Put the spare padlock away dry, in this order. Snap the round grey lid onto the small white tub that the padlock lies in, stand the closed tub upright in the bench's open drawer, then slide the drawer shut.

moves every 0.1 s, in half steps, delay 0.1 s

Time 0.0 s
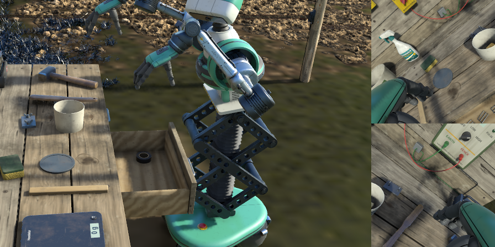C529 R436670734501600501402501479096t515488623i521606624m504606625r487607622l472604602e472658816 L489676643499600499598501521096t515512623i521394624m504394625r487393622l472396602e574686640

hold
Lt500501499i500498499
Lt500508497i500491496m500495498r500498499
Lt499515492i500484491m500490494r500492495l499495497
Lt501520487i500479485m500482487r500485490l499489492
Lt501516487i500484488m500482486r500483488l498483485
Lt500510491i500490490l499487488
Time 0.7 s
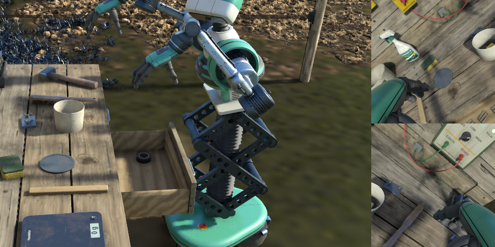C529 R436670734501600501402501479096t515488623i521606624m504606625r487607622l472604602e472658816 L489676643499600499598501521096t515527616i521380617m504383619r487385616l471390599e574686640

Lm500493495r500492494
Lt499501498i500498497r500494495l499496495
Lt500500499m500499499l499497496
L501500498r500498498
L501500492502498501500
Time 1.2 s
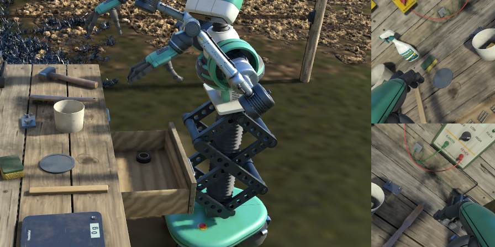C529 R436670734501600501402501479096t515488623i521606624m504606625r487607622l472604602e472658816 L489676643499600499598501520096t515536606i521371607m504370608r487369605l470377586e574686640

L498502480503496503500
L497506465504494506500
L498510451508494507500
L496516439509492510500e499532502
L495526428509490510500e493540502
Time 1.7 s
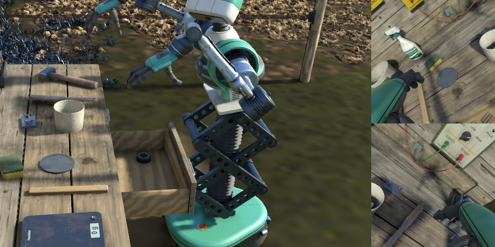C529 R436670734501600501402501479096t515488623i521606624m504606625r487607622l472604602e472659816 L489677636496600503597503524096t515536606i521370607m504370608r487369604l470377586e575688641

L492536421511490510500e490546503
L486544419512490513500e488544504
L482562419513490511500e481552506
L472574422512490508500e470552506
L459586430513494507500e459552509
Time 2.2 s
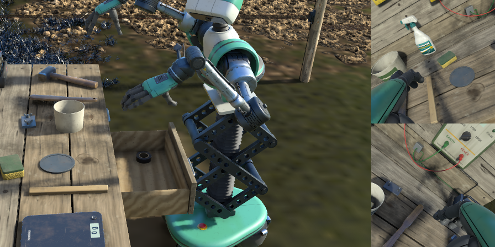C529 R436670734501600501402501479096t515488623i521606624m504606625r487607622l472604602e472659816 L486687615485598514594510534096t515536606i521370607m504370608r487369604l470377586e572700641

L446594443511498506500e447550511
L432598459507500505500e438546514
L417600477504504501500e429538515
L404596496500508500500e422530517
L394586513496512499500e416520521
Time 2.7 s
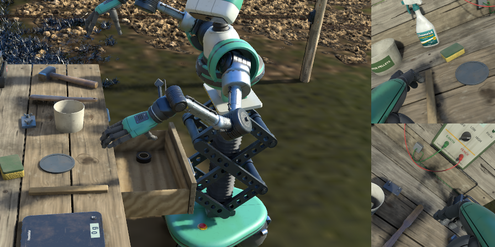C529 R436671734500600501402501479096t515488623i521606624m504606625r487607622l472604602e472659816 L468715601482595523593509535096t515536606i521370607m504370608r487369604l470377586e553713645

L386572528491516497500e411506524
L387556539485518495500e409496525
L389538546481520493500e414486527
L394522550477520494500e421476527
L401506546474520495500e426468529
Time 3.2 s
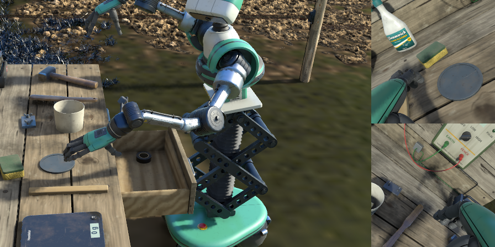C529 R436671734501600501402501479096t515488623i521606624m504606625r487607622l472604602e472659816 L442731608489598518598507521096t515536606i521370607m504370608r487369604l470377586e533712651

L413492544472520496500e434464530
L425482537470518496500e443462529
R502498501 L436472531471516498500e450460527
L447470524473514497500e459462526
L457470519475510498500e467466520
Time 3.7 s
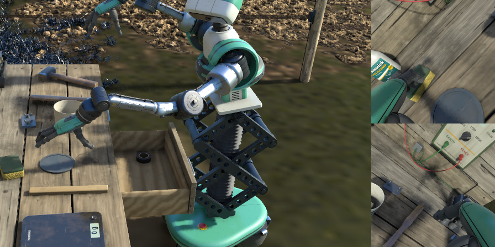C529 R436670734501600501402501479096t515488623i521606624m504606625r487607622l472604602e472658816 L419729617496600494600504502096t515536606i521370607m504370608r487369604l470377586e516702658

L468474514479508499500
L476474508485506501500
L488484504490504499500
L496490501
hold
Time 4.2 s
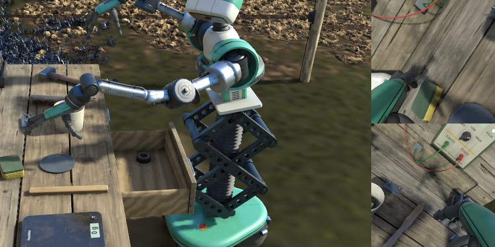C529 R436670734501600501402501479096t515488623i521606624m504606625r487607622l472604602e472658816 L411723620497598478600502495096t515536606i521370607m504370608r487369604l470377586e509695663

L500500500
hold
hold
L504524499t500495505i500505504m500505504r500505505l502505506
L508550496
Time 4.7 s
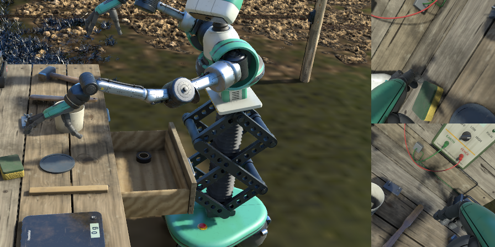C529 R436670734501600501402501479096t515488623i521606624m504606625r487607622l472604602e472658816 L411723620497597478600502494096t515536606i521371607m504370608r487369604l470377586e509694663

L510576495i500504504m500504504r500506505
L511582493t500498502i500503503m500504504r500506505l500501501
L510572495t500498502i500504503m500504504
L504550499t500497502i500504503m500504503r500503502
L502524501t500496503
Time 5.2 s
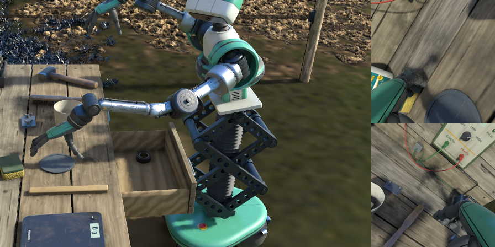C529 R436670734501600501402501479096t515488623i521606624m504606625r487607622l472604602e472658816 L414743619497597478600502495096t515530613i521379614m504378616r487378613l472383592e513705662

Lt500498501
L500500500t500489506i500506503m500505502
Lt500499500i500499500m500501500
Li500499500m500499500
L500504500
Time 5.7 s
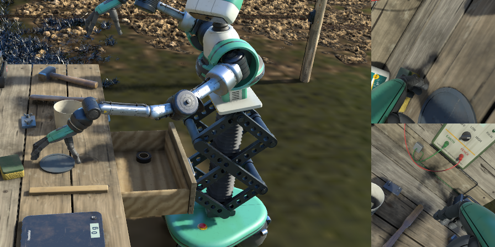C529 R436670734501600501402501479096t515488623i521606624m504606625r487607622l472604602e472658816 L414744619497597478600502495096t515523616i521381616m504381617r487379613l472383592e513706662

L502508501t500502499
L502510501
L500510500
L500512500
L500510500
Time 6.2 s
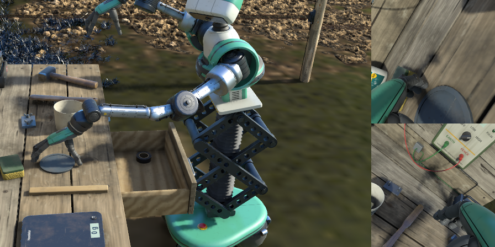C529 R436670734501600501402501479096t515488623i521606624m504606625r487607622l472604602e472658816 L414747619497597478600502495096t515526615i521380615m504379617r487379613l471383592e513707662

L500510500
L502510501
L500498500
hold
hold
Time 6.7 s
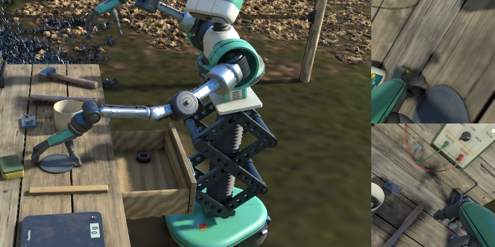C529 R436670734501600501402501479096t515488623i521606624m504606625r487607622l472604602e472658816 L413747619497597478600501495096t515526615i521380615m504379617r487379613l471383592e513706662

hold
hold
hold
Lt500498502i500504502m500503502r500503502l500503503
L502502501t500492505i500509506m500509506r500509506l500509507
Lt500488507i500512508m500513508r500512508l500512509
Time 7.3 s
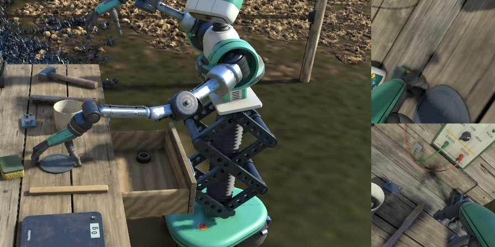C529 R436670734501600501402501479096t515488623i521606624m504606625r487607622l472604602e472658816 L413747619497597478600502495096t515525616i521383617m504382619r487383615l472387596e513707662

Li500513507m500513506r500512506l500510507
Lt501492504i501510505m501513504l500504503
L501510496i501508503m501507502r500505501l501503502
L503510497t501496502i501502501m501506502r500504500
L503508499t501498500m500505501
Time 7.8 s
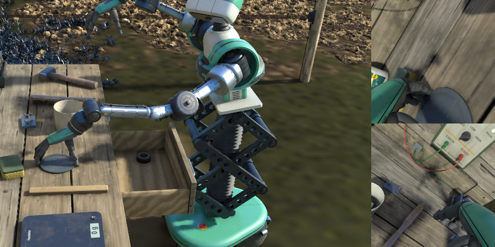C529 R436670734501600501402501479096t515488623i521606624m504606625r487607622l472604602e472658816 L413746619496597478600503495096t514518620i521391623m504391624r488396621l472397603e514707662

L503508499m500506501r500501500
L503506499
hold
Lt500496501i500505502m501500500r500501500l500501501
Lt500493502i500507502m500501500
L503504499
Lt500495502i500506502
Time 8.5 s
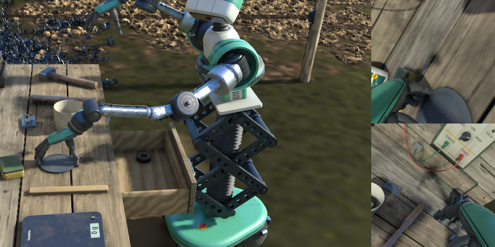C529 R436670734501600501402501479096t515488623i521606624m504606625r487607622l472604602e472658816 L414745619496597478600502495096t515517620i521391623m504392624r488398621l472399604e514707662

Lm500503501
hold
hold
hold
Lt499498500m500497499r499497499
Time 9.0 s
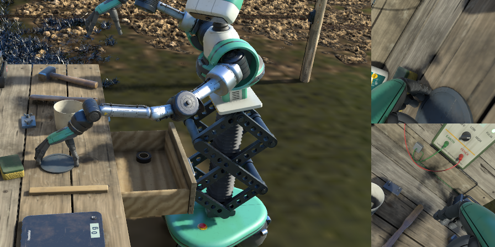C529 R436670734501600501402501479096t515488623i521606624m504606625r487607622l472604602e472658816 L414745619497597478600502495096t515516621i521391623m504392624r488398621l472399604e514707662

hold
Lm500497499r499497499
L500504500t500497501i500505502m500497499r500497499
L500504500500502500500m500497499r500497499
Lm500497499r500497499
Lm500497499r500497499
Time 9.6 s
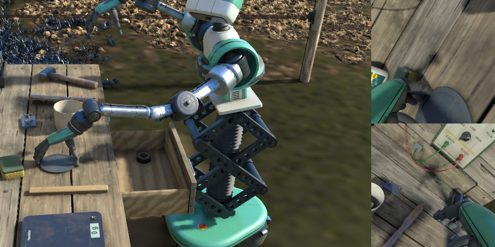C529 R436670734501600501402501479096t515488623i521606624m504606625r487607622l472604602e472658816 L414745619496597478600503494096t515517620i521391623m504387623r487393619l472399604e514707662

hold
hold
L500494500
L500482500
L499462502
L501442509500502500500
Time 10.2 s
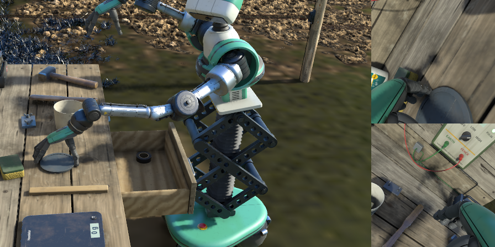C529 R436670734501600501402501479096t515488623i521606624m504606625r487607622l472604602e472658816 L414744619497597478600502494096t515516621i522390623m504384622r487390619l472399604e514706662

L501422526500510500500
L500408542500518500500
L498410559500522500500
L499424576500524500500
L499454595501524498500
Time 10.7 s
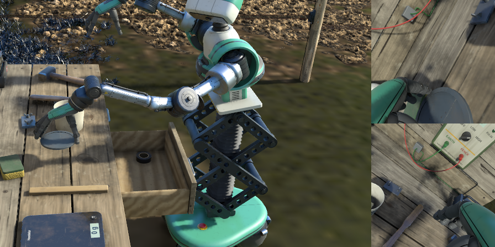C529 R436670734501600501402501479096t515488623i521606624m504606625r487607622l472604602e472658816 L413722629493597478598502481096t515516621i522390623m504384622r487390619l472399604e513701660

L499480606501524498500
L497496611502522501500
L496500613502522501500
L498504614501522498500
L498504614501522498500e495516515
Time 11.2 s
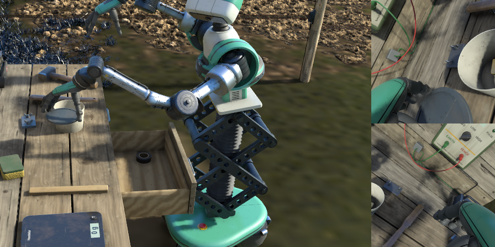C529 R436670734501600501402501479096t515488623i521606624m504606625r487607622l472604602e472658816 L412718654489597480593502462096t515516621i522390623m504384622r487390619l472399604e513706662

L498504609502520501500
L499504599502518501500
L499502576501514498500
L499500551500510500500
L500500525
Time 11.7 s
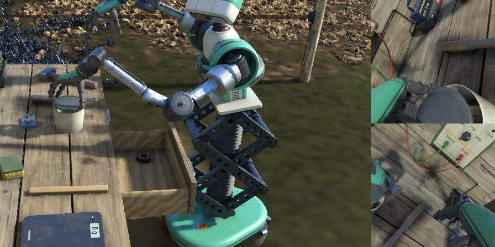C529 R436670734501600501402501479096t515488623i521606624m504606625r487607622l472604602e472658816 L411719682487597482584501446096t515516621i522390623m504384622r487390619l472399604e510710668

L502500507502502501500
hold
L501500498
hold
L498504499
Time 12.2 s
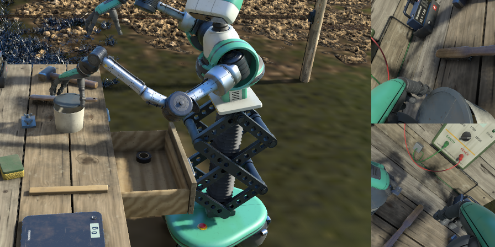C529 R436670734501600501402501479096t515488623i521606624m504606625r487607622l472604602e472658816 L411719684486597482583502445096t515516621i522390623m504384622r487390619l472399604e510710668

L499508497
L499510496
L499510496
L499510497
L500512500
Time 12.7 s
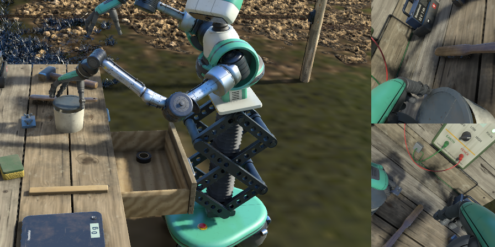C529 R436670734501600501402501479096t515488623i521606624m504606625r487607622l472604602e472658816 L411721684486597483584502445096t515516621i522390623m504384622r487390619l472399604e510711668

L500512500
L501510498
L501510498
L500510500m500499500r500498499
L500498500
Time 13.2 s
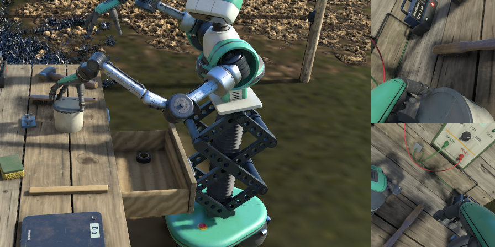C529 R436670734501600501402501479096t515488623i521606624m504606625r487607622l472604602e472658816 L411724683485597483584503445096t515516621i521390623m504384622r487390619l472399604e511712668

hold
Lm500499500r500499500
hold
hold
hold
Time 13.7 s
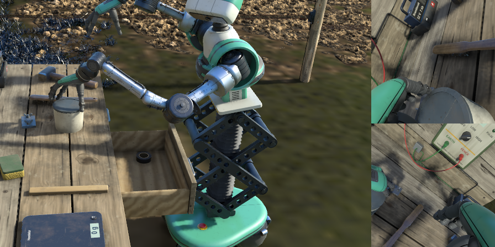C529 R436670734501600501402501479096t515488623i521606624m504606625r487607622l472604602e472658816 L411724683486597483584503445096t515516621i522390623m504383622r487388618l472399604e511712668

L500502500
L500506500
L500512500
L500516500
L500520500
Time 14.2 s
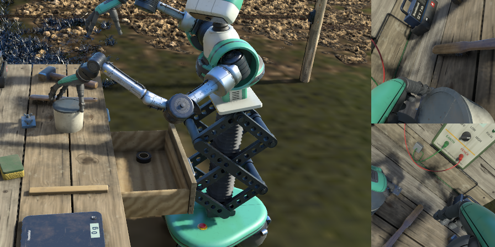C529 R436670734501600501402501479096t515488623i521606624m504606625r487607622l472604602e472658816 L410724683485597483584503445096t515516621i521390622m504383622r487388618l472399604e511713668

L501524498
L499524497
L499524497m500499500r500499500
L499526497
L499528497
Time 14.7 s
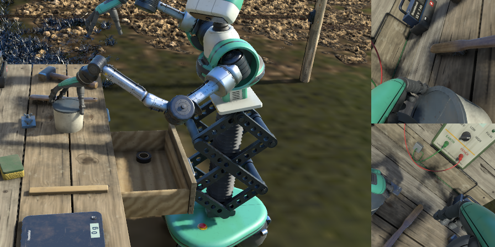C529 R437670734500600501402501479096t515488623i521606624m504606625r487607622l472604602e472658816 L411727684484597483583504445096t515517620i521387621m504382622r487387618l472399604e512714668

L499532497t500497501m500499500r500499500
L499536497t500498501i501505503
L499538496m500499500r500499500
L499538496
L500540494m500499500r500499500
